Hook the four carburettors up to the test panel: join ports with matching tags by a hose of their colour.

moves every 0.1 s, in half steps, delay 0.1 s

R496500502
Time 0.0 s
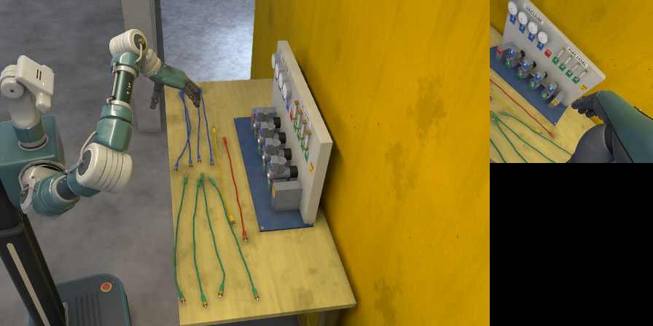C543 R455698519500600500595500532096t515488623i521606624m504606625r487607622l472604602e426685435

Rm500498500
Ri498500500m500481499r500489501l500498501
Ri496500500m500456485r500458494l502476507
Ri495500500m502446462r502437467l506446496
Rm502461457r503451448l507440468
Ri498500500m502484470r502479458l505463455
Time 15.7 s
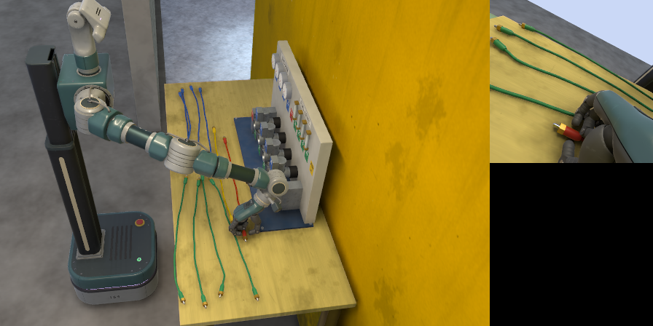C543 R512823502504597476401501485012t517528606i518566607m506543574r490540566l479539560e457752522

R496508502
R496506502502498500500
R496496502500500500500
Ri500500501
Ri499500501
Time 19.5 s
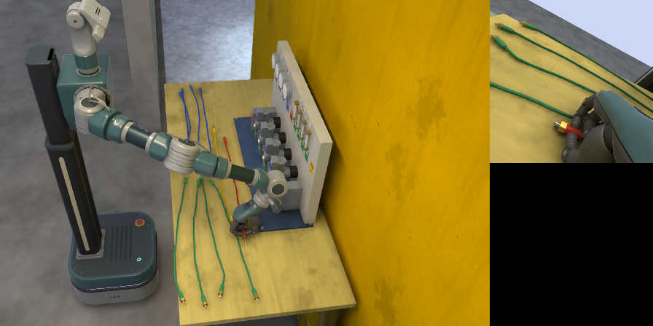C543 R511824502504597477401500484000t518539605i519560607m506544563r490541556l478541551e457753523

R494462502
R486452510500496500500
R472452521500490500500
R459460541498482500500
R449474561498474498500
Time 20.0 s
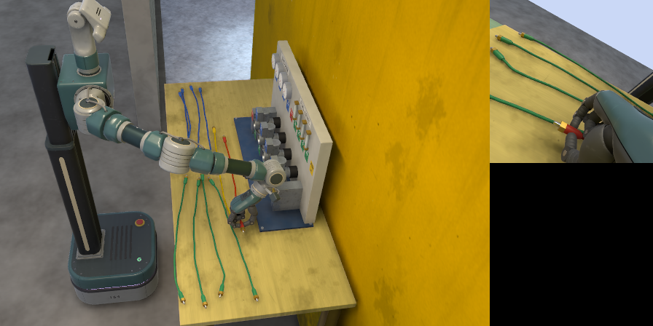C543 R508814505506597477402501479000t518539606i519560608m506545562r490543556l478542551e454744515

R450484583498468500500
R460490599500464500500
R474494612500464500500
R484494614500464500500
R492492614498464500500e529488553
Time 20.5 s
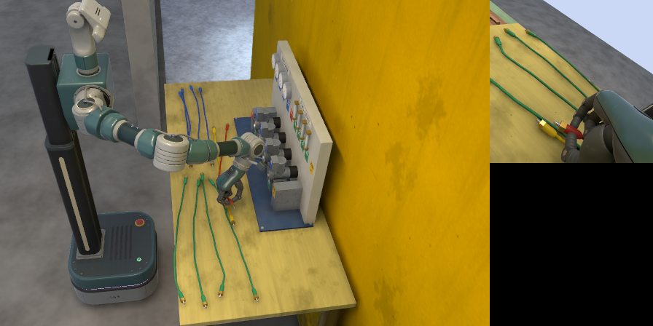C543 R499811530514597478414501450000t518539606i519560608m506545562r490543556l478542551e451738510

R494492616498464500500e531476565
R492494616500464500500e533470577
R492494614500462500500
R492492612500462498500
R494492612500464498500
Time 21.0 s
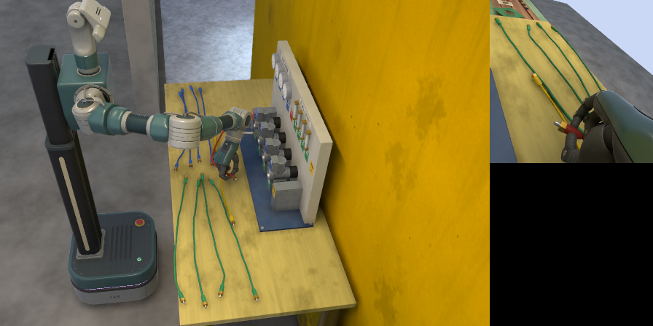C543 R498809561521596483436500423000t518539606i519560608m506545562r490543556l478542551e459732528

R494494614500464498500
R494494614500464498500
R494492614500464498500e508484592
R494492612500462498500e502474598
R494492614500462498500e498486596
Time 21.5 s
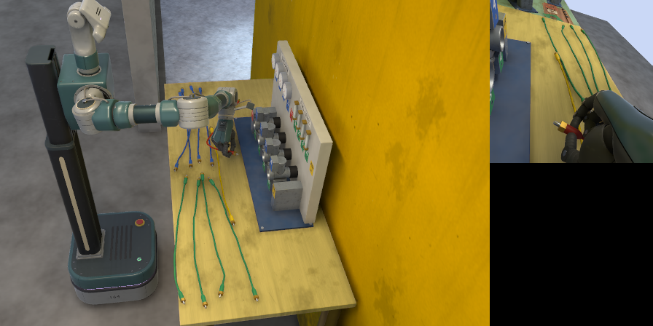C543 R497808592528596491466501406000t518539606i519560608m506545562r490543556l478542551e464730550

R494494612500464498500
R494494612500464498500
R494494612500462498500e489514578
R494494608500464498500e491536564
R494494596502468498500e495556548
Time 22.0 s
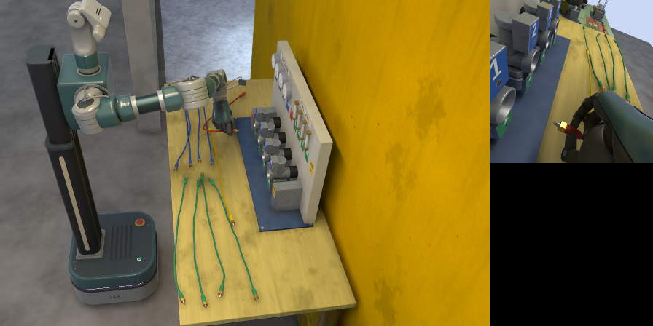C543 R496806623530595500500500400000t518539606i519560608m506545562r490543556l478542551e462730574

R497494574502476498500e495554534
R497496548502484498500e496538524
R498498526500490498500e498526514
R498498510500496498500
hold
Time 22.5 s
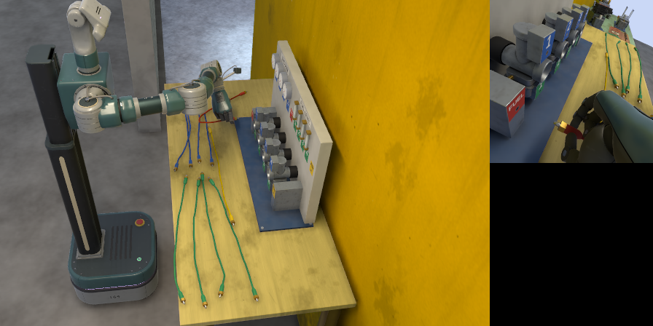C543 R495805638530595505517500401000t518539606i519560608m506545562r490543556l478542551e461741583

R498502500
hold
R500498500
R506498500e502516500
R514498502500500502500e500518504
R526500504500500504500
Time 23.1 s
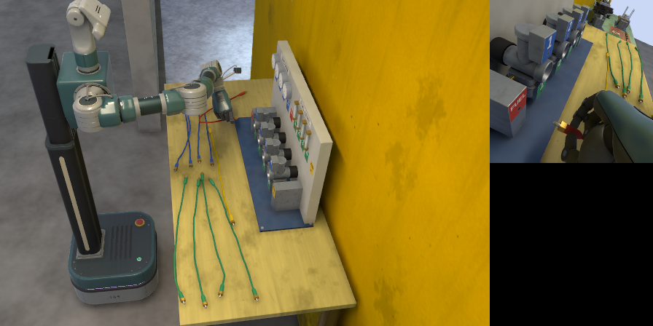C543 R496805638531595506517500401000t518539606i519560608m506545562r490543556l478542551e461742583

R532498509500500504500
R528500507
R518500504498500502500
R508500502
Re498512500
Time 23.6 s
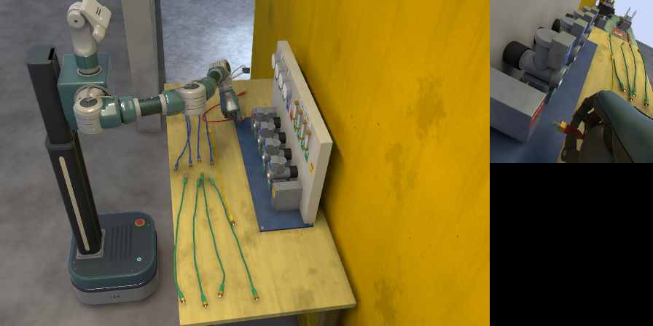C543 R503805640528596505517500401000t518539606i519560608m506545562r490543556l478542551e460744586

hold
hold
hold
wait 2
R500500498
hold
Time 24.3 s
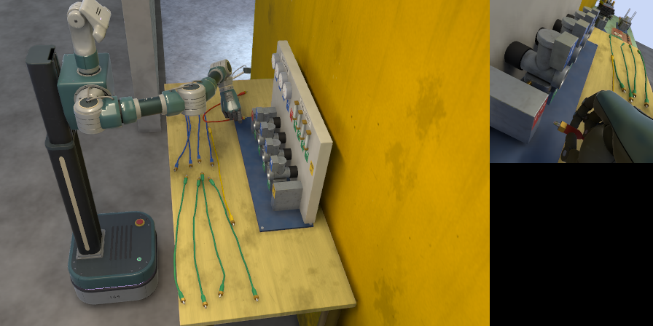C543 R504805640527596505517500401000t518539606i519560608m506545562r490543556l478542551e459744587

hold
hold
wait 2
R504496502500500506500
R512494506498500514500
R518492508498500516500
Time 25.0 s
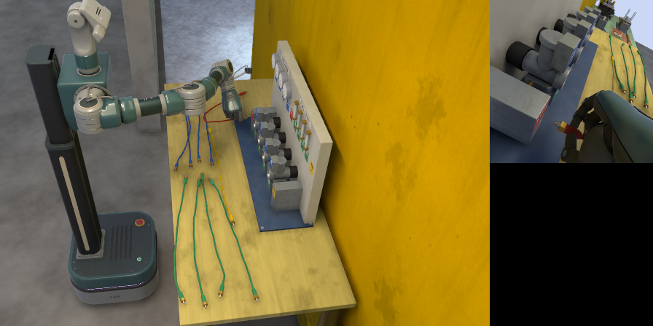C543 R505805640524597504517500401000t518539606i519560608m506545562r490543556l478542551e459744587

R520494508498500512500
R518496504
R514498502500500502500
R514498502
R512498502
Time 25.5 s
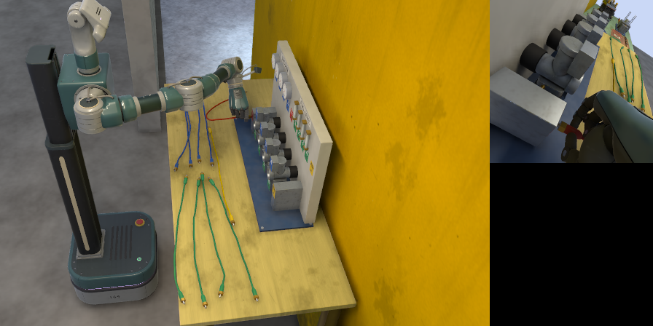C543 R509804641516599503516500401000t518539606i519560608m506545562r490543556l478542551e456745594

R510498504500502498500
R510500502
R508500502
hold
hold
